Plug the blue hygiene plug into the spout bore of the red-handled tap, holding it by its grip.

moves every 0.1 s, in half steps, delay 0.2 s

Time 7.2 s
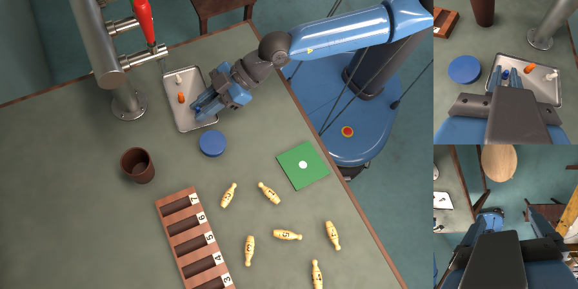C568 R431625438500600500448500585094e506591453 L481681344425559469461500592016e600622372

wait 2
L500482500
L497462497
L499442493
L500426486500498500500
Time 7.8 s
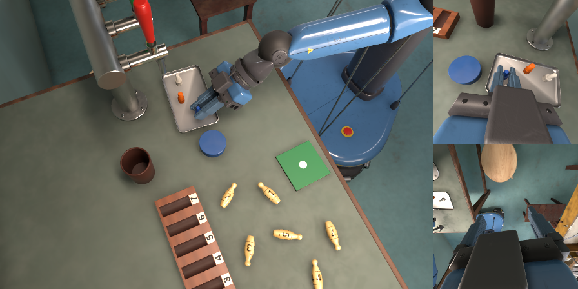C568 R431625438500600500448500585094e506591453 L481680344425559469461500592014e601622372

L502420468
L502424451501500499500
L501434443
L498442441
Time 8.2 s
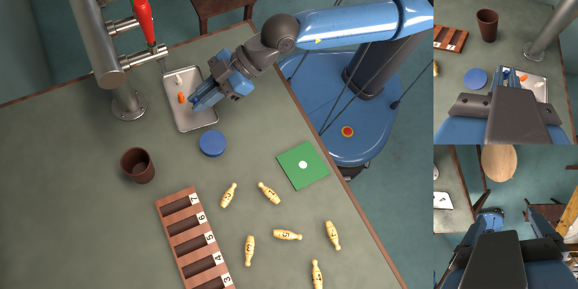C568 R431625438500600500448500585094e506591453 L481665340426559468461500592014e603623371

L495450455499500501500
L495456472
L496466487
L497476497
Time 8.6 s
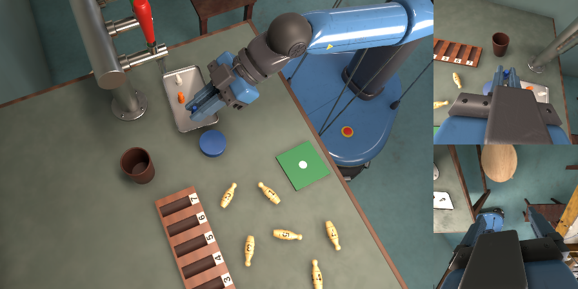C568 R431625438500600500448500585094e506591453 L481652328426559469461500592014e602622367

hold
hold
L500500500
hold
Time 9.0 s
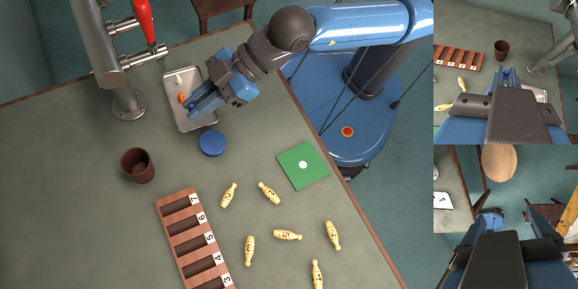C568 R431625438500600500448500585094e506591453 L480646326426559468461500592014e600621366

hold
L488498514
L477498528
L465498542
L458498549
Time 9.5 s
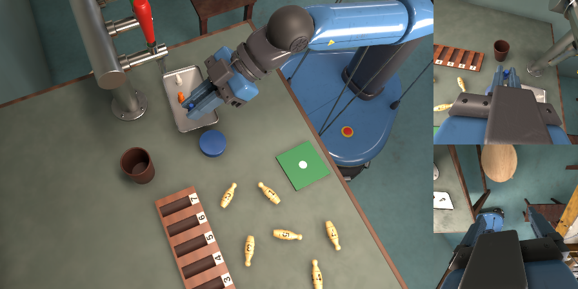C568 R431625438500600500448500585094e506591453 L479646327425559469461500592014e599621367

L459496547
L467496540
L477494531
L485492520
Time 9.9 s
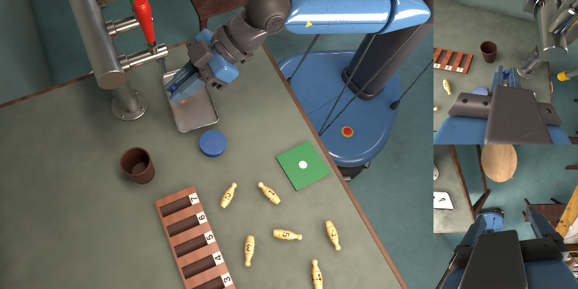C568 R431625438500600500448500585094e506591453 L471646337426559468461500592014e593618369

L494496508
L497496503
hold
hold
